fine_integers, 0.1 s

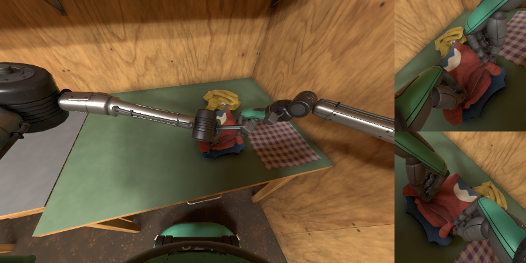R 472 -178 884, -9 13 -99, 81 58 0, 1, tips 16 38 126, 21 53 126, 5 54 127, -13 47 122, -28 50 109. L 439 -73 874, -3 -14 -99, -99 14 1, 0, tips 14 -44 124, 22 -48 125, 1 -50 126, -13 -47 122, -27 -49 109. Base. Head 0 43. Camera 136 0 1292, 64 0 -77, 0 -100 0
47213,-17830,88384,-13713,-26662,-1170,50,1579,3772,12570,2115,5276,12624,450,5368,12691,-1288,4732,12197,-2798,4958,10876,43890,-7300,87440,19878,-22754,1338,0,1362,-4388,12369,2153,-4786,12488,147,-4958,12643,-1285,-4709,12176,-2740,-4901,10925,0,0,0,-14,7492

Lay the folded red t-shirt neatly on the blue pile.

46972,-17728,89075,-13694,-26663,-1162,0,1876,7376,10872,1971,3350,11791,459,4154,12015,-1288,4725,12197,-2782,4945,10871,43832,-7194,88251,19896,-22722,1311,0,1887,-7221,10873,1870,-3184,11713,460,-3853,12057,-1281,-4720,12173,-2740,-4973,10923,0,0,-1,-34,7497
